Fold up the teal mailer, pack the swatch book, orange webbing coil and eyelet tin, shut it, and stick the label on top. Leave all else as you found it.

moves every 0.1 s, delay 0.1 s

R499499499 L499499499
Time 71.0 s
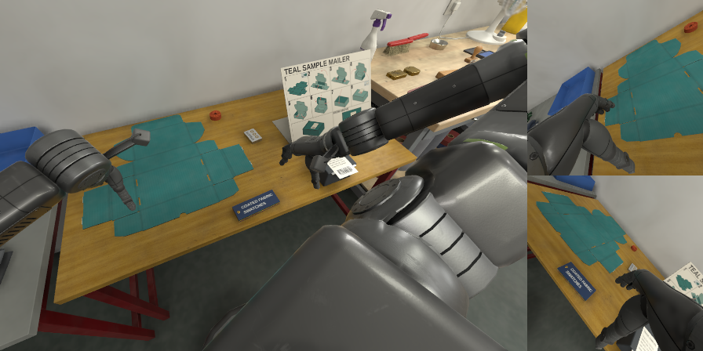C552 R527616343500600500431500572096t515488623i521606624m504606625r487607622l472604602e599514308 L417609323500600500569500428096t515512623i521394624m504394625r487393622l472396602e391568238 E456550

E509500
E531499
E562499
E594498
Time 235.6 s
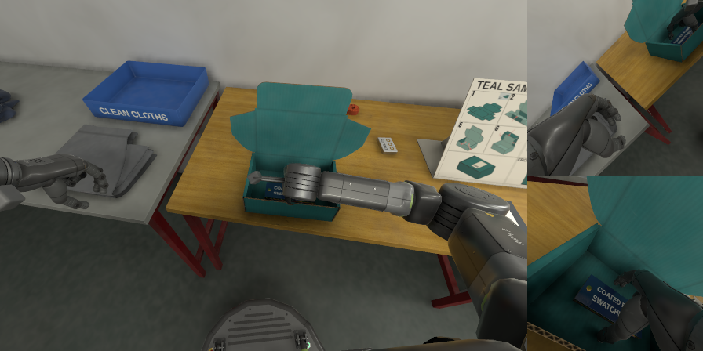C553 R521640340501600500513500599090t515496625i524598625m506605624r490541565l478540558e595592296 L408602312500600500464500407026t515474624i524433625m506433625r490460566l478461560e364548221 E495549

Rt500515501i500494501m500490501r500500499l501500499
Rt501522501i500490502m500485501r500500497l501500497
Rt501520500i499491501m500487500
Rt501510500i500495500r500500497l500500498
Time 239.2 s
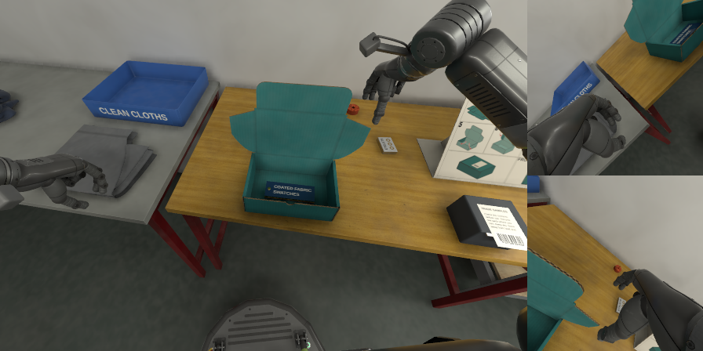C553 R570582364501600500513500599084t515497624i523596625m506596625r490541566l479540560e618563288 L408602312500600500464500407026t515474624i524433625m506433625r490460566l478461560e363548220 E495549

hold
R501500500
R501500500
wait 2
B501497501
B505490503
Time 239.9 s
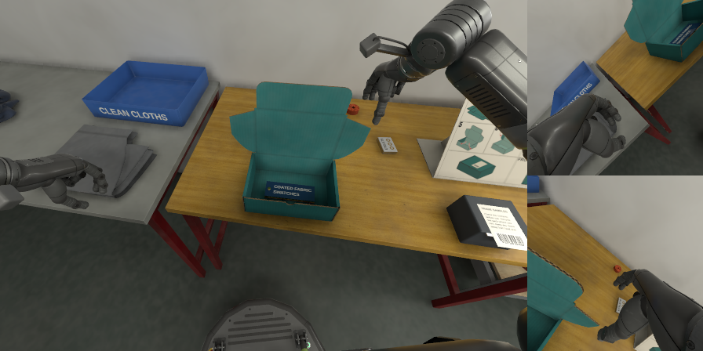C553 R570582365501600500513500599084t515497624i523596625m506596625r490541566l479540560e619563288 L408602312500600500464500407026t515474624i524433625m506433625r490460566l478461560e364548221 E495549

B510479506
B515467510
B519458512
B523451514
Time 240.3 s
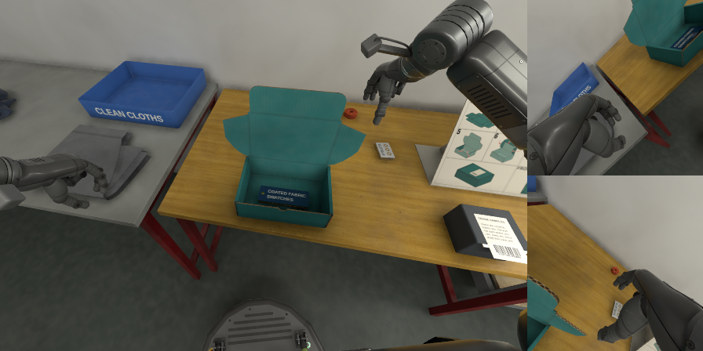C553 R571582365501600500513500599084t515497624i523596625m506596625r490541566l479540560e620563288 L409602312500600500464500407026t515474624i524433625m506433625r490460566l478461560e364548221 E495549

B526445516
B527443517
B527443517
B526445517
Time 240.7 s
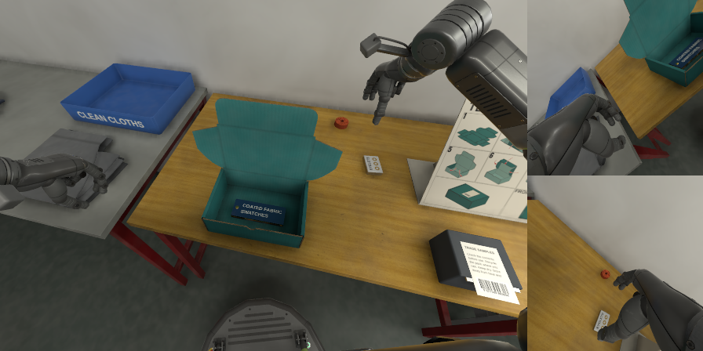C553 R570582365500600500513500599084t515497624i523596625m506596625r490541566l479540560e618563288 L408602312500600500464500407026t515474624i524433625m506433625r490460566l478461560e363548220 E495549

B524449515
B521455513
B517464511
B512473508
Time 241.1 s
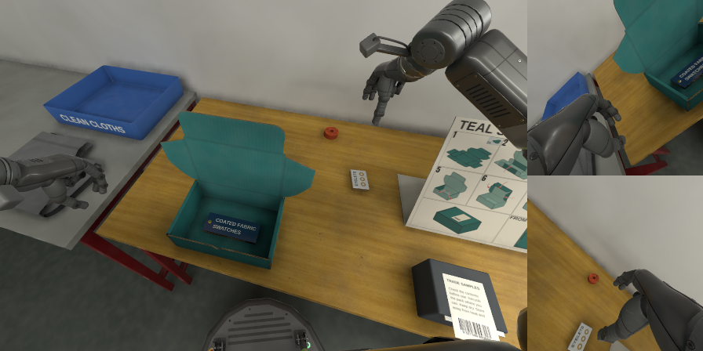C553 R570582364500600500513500599084t515497624i523596625m506596625r490541566l479540560e617563287 L408602312500600500464500407026t515474624i524433625m506433625r490460566l479461560e362548220 E495549

B507485504
hold
hold
hold
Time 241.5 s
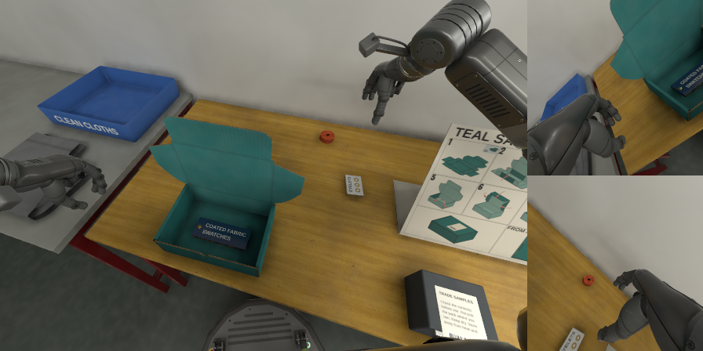C553 R569582364501600500513500599084t515497624i523596625m506596625r490541566l479540560e618563288 L408602312500600500465500406026t515474624i524433625m506433625r490460566l478461560e363547220 E495549

hold
hold
hold
hold
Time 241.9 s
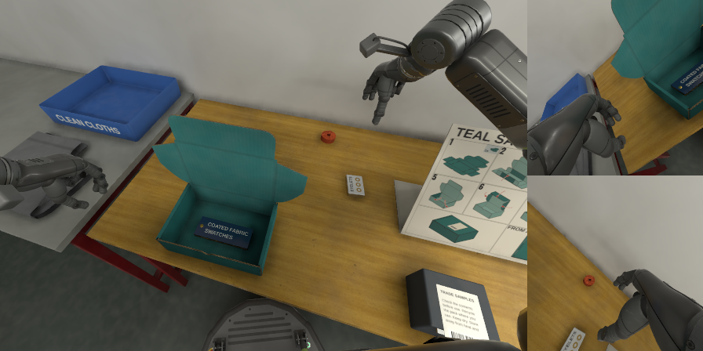C553 R570582365501600500513500599084t515497624i523596625m506596625r490541566l479540560e618563288 L408602312500600500464500407026t515474624i524433625m506433625r490460566l478461560e363548220 E495549

hold
hold
R497511514500498500500
R495524528500496500500
